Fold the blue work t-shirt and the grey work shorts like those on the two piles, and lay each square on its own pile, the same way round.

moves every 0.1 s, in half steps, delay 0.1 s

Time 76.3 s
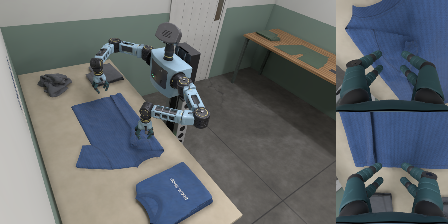C539 R404755607507600505417509445039t519472631i519528631m481528631r481472631e418699679 L489763508498600504401499486040t519528631i519472631m481472631r481528631e566703491

L494496515494514497500e474494494
hold
L500498504497504499500
hold
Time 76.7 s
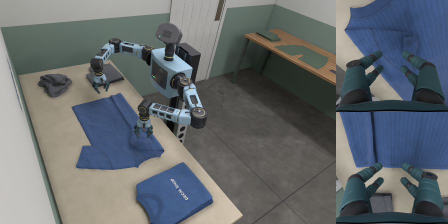C539 R404755607508600505417509445039t519472631i519528631m481528631r481472631e418700679 L487762510500600500400500494040t519528631i519472631m481472631r481528631e561702489

hold
hold
L501508502t500499500i500501500m500501500r500499500
L503518501
L502532499t500491498i500513497m500513497r500487497
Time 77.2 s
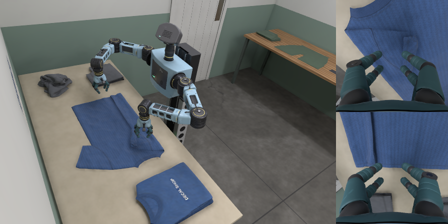C539 R404755607508600505417509445039t519472631i519528631m481528631r481472631e418700679 L487763510500600500400500494039t519527631i519472631m481472631r481527631e561702489

L502540499t500495500i500505500m500505500r500495500
L502544499t500498499i500503499m500503499r500497499
L502544499t500490498i500514496m500514496r500486496
L502540499t500497501i500503501m500502501r500498501
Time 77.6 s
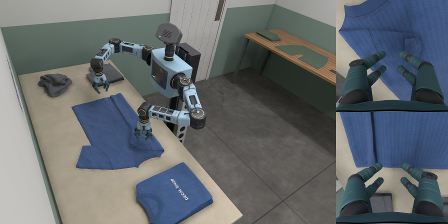C539 R404755607508600505417509445039t519472631i519528631m481528631r481472631e418700679 L487769510500600500400500494028t519522631i519478631m481479630r481521630e560703489

L502536499t500492498i500513496m500513496r500487496
L500530500t500500501i500498502m500498502r500502502
L500526500t500493498i500510497m500510497r500490497
L498522501t500503501i500496502m500495502r500504502
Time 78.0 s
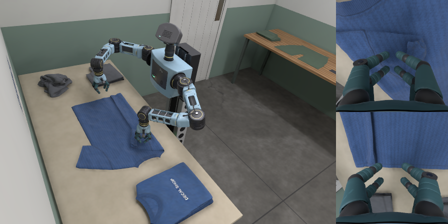C539 R404755607508600505417509445039t519472631i519528631m481528631r481472631e418700679 L487775509500600500400500494012t519515630i519487629m481487629r481512629e560705489

L496518500t500495499i500508498m500507498r500492498
L491514500t500503502i500494503m500494503r500506503
L485510502i500495502r500505502
L480506502m500494502
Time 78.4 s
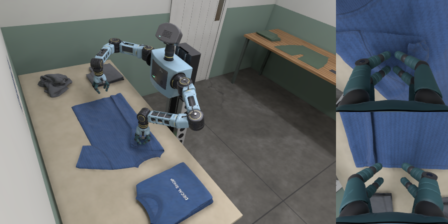C539 R404755607508600505417509445039t519472631i519528631m481528631r481472631e418700679 L486779509500600500400500494009t519514630i519489630m481488630r481511630e558706489

L474502503
L466500501
L458498503
L451498502
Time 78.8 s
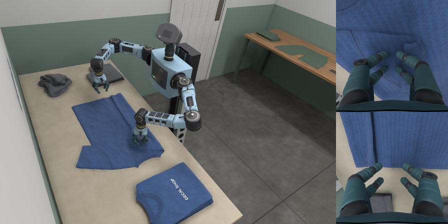C539 R404755607507600505417509445039t519472631i519528631m481528631r481472631e418700679 L482779509500600500400500494016t519516631i519484631m481484631r481515631e552708489

L445498503
L439498502
L436498501e437504503
L436498499e438502504
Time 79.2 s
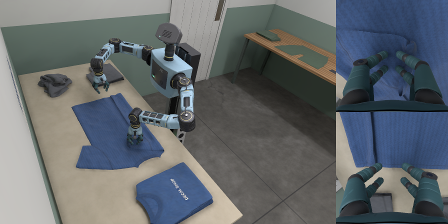C539 R404755607507600505417509445039t519472631i519528631m481528631r481472631e418700679 L472779509501600500400501494016t519516631i519484631m481484631r481515631e543709489

L436498499
L439498497
L443498497t500501500i500499500r500501500
L451498495
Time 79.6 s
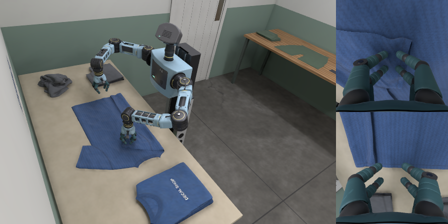C539 R404755607507600505417509445039t519472631i519528631m481528631r481472631e418700679 L462779509501600500400501494016t519516631i519484631m481484631r481516631e533710490

L457496492t500502500i500497500m500498500r500503500
L463488491i500498500
L467476491t500503500i500497500m500496500r500504500
L470462491
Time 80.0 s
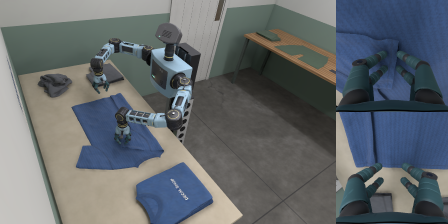C539 R404755607507600505417509445039t519472631i519528631m481528631r481472631e418700679 L455779508501600500400501494020t519518631i519482631m481483631r481518631e529710491

L472450490t500504500i500497500m500496500r500504500
L476440490
L478432489t500503500i500497500m500497500r500503500
L482438492
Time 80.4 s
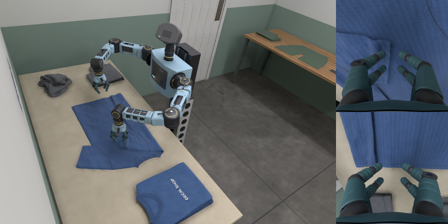C539 R404755607508600505417509445039t519472631i519528631m481528631r481472631e418700679 L450770506500600500400500494027t519522631i519479631m481478631r481522631e525707492

L487450493r500501500
L494468497
hold
hold
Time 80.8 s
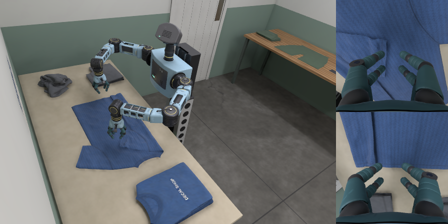C539 R404755607508600505417509445039t519472631i519528631m481528631r481472631e418700679 L448763505500600500400500494030t519523631i519477631m481477631r481523631e523705492

hold
hold
B503500500
B512500500
B524500500
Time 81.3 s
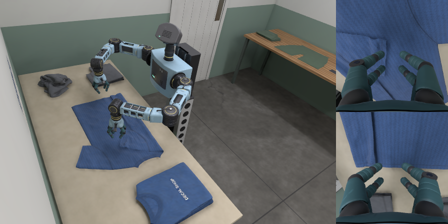C539 R403755607507600505417509445039t519472631i519528631m481528631r481472631e417700678 L447762504500600500400500494030t519523631i519477631m481477631r481523631e522704491

B535500500
B543500500
B547500500
B546500499
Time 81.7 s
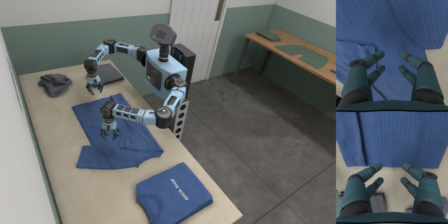C539 R392755600508600505417509445039t519472631i519528631m481528631r481472631e406700671 L436762497500600500400500494030t519523631i519477631m481477631r481523631e511705485

B540500499
B531500500
B519500500
hold
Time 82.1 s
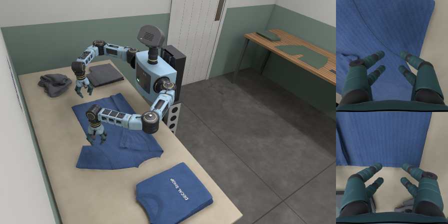C539 R376755590508600505417509445039t519472631i519528631m481528631r481472631e391699662 L420763487500600500400500494030t519523631i519477631m481477631r481523631e496704474

hold
hold
hold
hold
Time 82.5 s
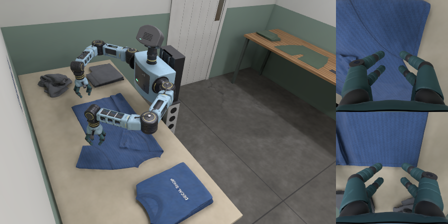C539 R377754590507600505417509445039t519472631i519528631m481528631r481472631e391699662 L420762488500600500400500494030t519523631i519477631m481477631r481523631e496704474

hold
hold
hold
hold
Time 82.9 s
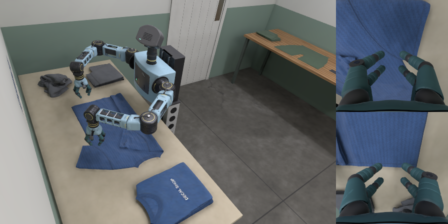C539 R376755590508600505417509445039t519472631i519528631m481528631r481472631e391700661 L420763487500600500400500494030t519523631i519477631m481477631r481523631e495704474

hold
hold
R499504498 L497502495
R495510496498500501500t500501500i500499500m500499500 L494506490
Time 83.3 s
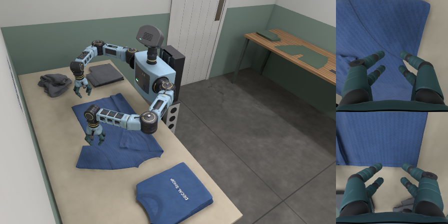C539 R376755590508600505417509445039t519472631i519528631m481528631r481472631e391700661 L420762487500600500400500494030t519523631i519477631m481477631r481523631e495704474

R488520491499500503500 L487512480
R483526486497500504500i500498500m500498500r500502500 L481516474
R481530483497500504500i500499500m500499500r500501500 L477518467
R479532482497500504500t500502500i500498500m500498500r500502500 L476520465
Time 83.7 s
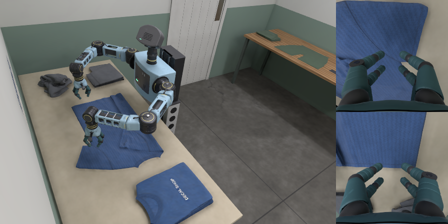C539 R374758588507600504417508445037t519473631i519527631m481527631r481473631e390701659 L417764484500600500400500494030t519523631i519477631m481477631r481523631e493705476

R480534484497500504500t500501500i500499500m500499500r500501500 L476520465
R479534482497500506500t500501500i500498500m500498500r500502500 L477520467t500501500i500499500
R480532484i500499500m500499500r500501500 L475520468498502501500
R481532483496500505500t500502500i500498500m500498500r500502500 L477520467
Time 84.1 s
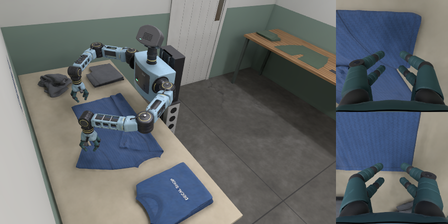C539 R370764585504600503416505445035t519474631i519525631m481525631r481474631e389703656 L413768478500600500400500494031t519524632i519477631m481477631r481523631e489707477

R480532484497500504500t500501500i500500499m500499500r500501500 L474520466
R480534484496498505500t500501500i500498500m500498500r500502500 L476520465m500499500r500501500
R480534484i500499500m500501500r500501500 L476518465
R481532483497500506500m500501500 L477518467
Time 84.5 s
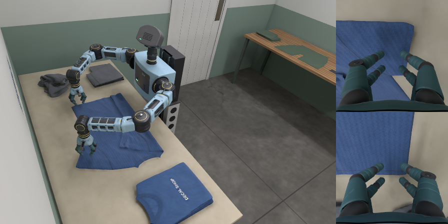C539 R367769582503600501417503445032t519475631i519524631m481524631r481476631e389705653 L409771473500600500400500495032t519524632i519476631m481476631r481523631e484708480

R482526485m500501500 L480516472
R487522489 L486512478
Ri500501500
L497502495
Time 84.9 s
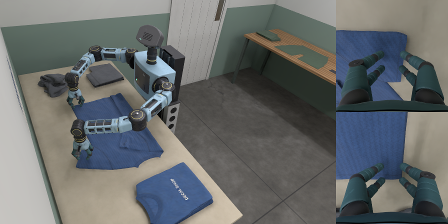C539 R363774580500600500416501445032t519476631i519524631m481525631r481476631e388707651 L405774468500600500400500495032t519524632i519476631m481476631r481524631e480709483

R502500499
hold
hold
hold
R501510502 L501510502
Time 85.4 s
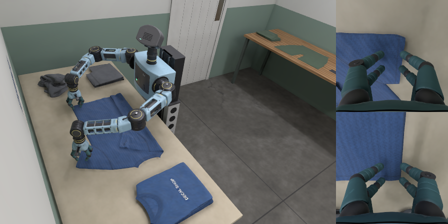C539 R363774579500600500416500445032t519476631i519524631m481525631r481476631e388707651 L405774467500600500400500495032t519524632i519476631m481476631r481524631e479709483

R500520504 L501522502
R501528506 L501528502
R500526504 L500526500
R502522503 L501520502
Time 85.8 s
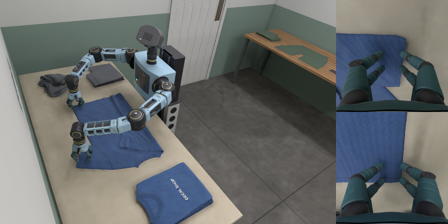C539 R363778580500600500416500445032t519476631i519524631m481525631r481476631e389709651 L404778467500600500400500495032t519524632i519476631m481476631r481524631e479711484

R501516502 L503516501
R501514502 L503514501
R501510502 L503510501
R503508501 L503508501
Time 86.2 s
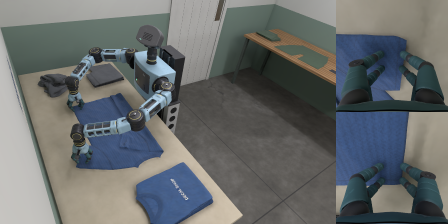C539 R363781580500600500416500445032t519476631i519524631m481525631r481476631e389710650 L404781467500600500400500495032t519524631i519476631m481476631r481524631e478712485

R503506501
L503506501
Rr500499500
Lt500500499
hold
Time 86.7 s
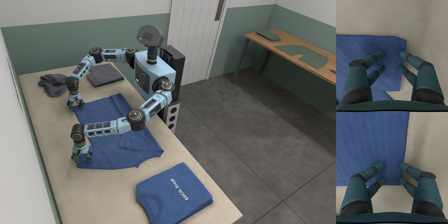C539 R363781580500600500416500445032t519476631i519524631m481525631r481477631e389710650 L404781467500600499400500495032t519524631i519476631m481476631r481524631e478712485

Rt500504499i500493499m500493499r500506499 Lt500496499i500506499m500506499r500494499
Rt500513496i500480494m500480494r500520494 Lt500488497i500517495m500517495r500483495
R501504502t500521492i500469486m500469486r500531486 L503504501t500481493i500529488m500528488r500472488
Rt500518493m500474488r500527488 Lt500481492i500529486m500528486r500472486
R504500503t500509498i500488495m500487495r500513495 Lt500489496i500516492m500516493r500484493
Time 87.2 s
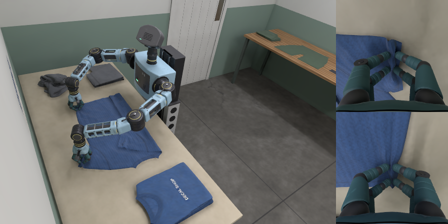C539 R363782580500600500416500445000t519490627i519506625m481508626r481492626e389710650 L404782467500600500400500495000t519510626i519494626m481492626r481508626e478712485

Rt500503500i500496499m500493498r500507498 L505498502t500496500i500505499m500508498r500493498
R506500503t500502501i500498500m500495499r500505499 L508498502t500498501i500503500m500505499r500495499
R506500503t500500501i500499501m500498500r500503500 Lt500499501i500501501m500503500r500497500
R506500503t500502500i500497500m500496499r500505499 L510500501t500496499i500505498m500507498r500493498
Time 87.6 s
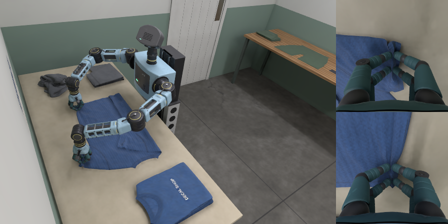C539 R363781580500600500416500445001t519490628i519507627m481509628r481492628e389710651 L405781467500600499400500495001t519510628i519493627m481492627r481509627e479712485

R507500505t500501501i500498501m500497500r500503500 Lt500497500i500504499m500505499r500495499
R507502505t500506498i500491497m500489496r500511496e499492503 L510500501t500491497i500512494m500513494r500487494
R507502505t500510496i500485493m500483492r500516492e499492503 L510500501t500489495i500516492m500517491r500483491
R507502505t500517491i500476485m500473484r500526484e499498498 Lt500481490i500526483m500527482r500472482
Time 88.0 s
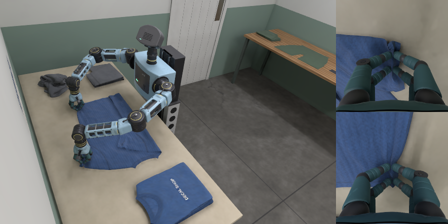C539 R364781581500600500416500445000t519490629i519507628m481509629r481492629e389709652 L406781467500600499400500495000t519509628i519494627m481492628r481508628e480712484

R507502505t500518491i500475485m500473483r500526483e501500502 L509500500t500479488i500529480m500530479r500469479
Rt500524485i500467475m500465473r500535473 L507500501t500475485i500534474m500535473r500465473
R506502503t500526483i500465472m500463470r500537470 L508500502t500474484i500535472m500536471r500464471
Ri500464471m500462469r500537469 Lt500474483i500535471
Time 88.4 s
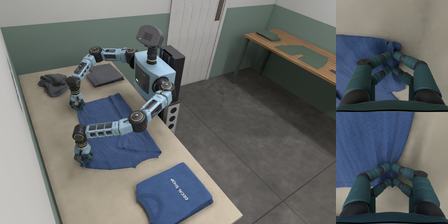C539 R365781581500600500416500445000t519491629i519506628m481508629r481493629e389709652 L407781467500600499400500495000t519509628i519494627m481492628r481508628e481712483

R504502503 Lm500537470r500463470
hold
hold
L503500501
R504502503
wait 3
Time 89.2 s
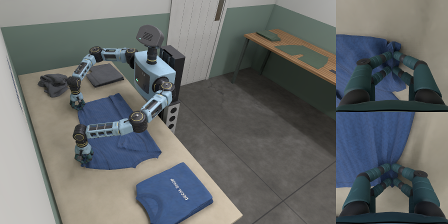C539 R365781582500600500416500445000t519491629i519506628m481508629r481493629e389709653 L407781467500600499400500495000t519509628i519494627m481492628r481508628e481712483

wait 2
R503498501498500501500 L503492501
R503492501497500504500 L505480502501498502500
R504486503 L507464505499494503500
R506478503497500506500 L511452508497490504500
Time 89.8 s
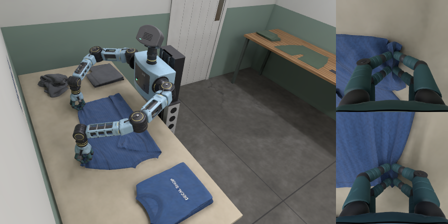C539 R366781582499600499416499445000t519491629i519506628m481508629r481493629e389708654 L408779468499600500400499494000t519509628i519494627m481492628r481508628e483711482

R507474505495498507500 L515444510497490504500
R508474507493498508500 L519442510497488504500
R510476506493500508500 L521440513498488505500
R513476507494500510500 L526442518498486505500
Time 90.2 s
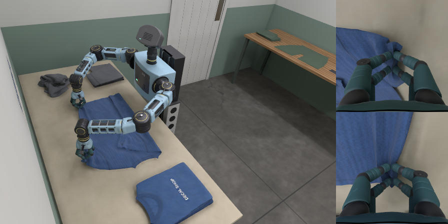C539 R366777583495600496417493445000t519491629i519506628m481508629r481493628e390707657 L410770469497600498401497488000t519509628i519494627m481492628r481508628e488707478

R514478508494500510500 L532440521497484506500
R517478511494500510500 L539442524497482506500
R518478513492500511500 L545442528498482508500
R520478512492500511500 L546446529498482508500
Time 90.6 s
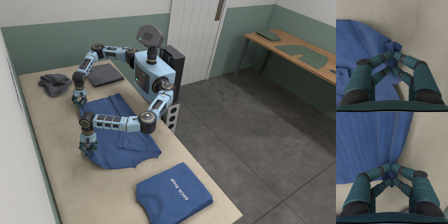C539 R368774584490599493417488445000t519491629i519506628m481508629r481493628e391706660 L414762472494600495402493480000t519509628i519494627m481492628r481508628e494705475

R520482512492500511500 L550450532498482508500
R521486513492500511500 L550454532498480508500
R519488514494500510500 L552456533499478510500
R521490513493500508500 L553460534499478510500
